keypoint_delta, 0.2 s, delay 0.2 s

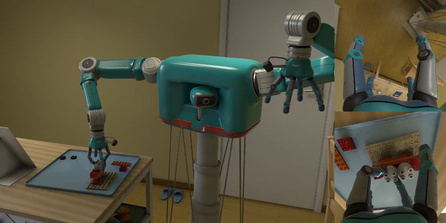R -311 687 1477, 0 100 -1, -92 0 -38, 24, tips 0 -19 122, 79 0 121, 0 19 122, -79 0 121. L 351 261 944, 0 100 0, -84 0 55, 126, tips 0 73 123, 73 0 123, 0 -73 123, -73 0 123. Base. Camera 779, 0 29 96, 100 0 0

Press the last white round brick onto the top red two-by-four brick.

R499497500507501504495501500t500496500i500500500m500504500r500500500 L499500500 B500500500
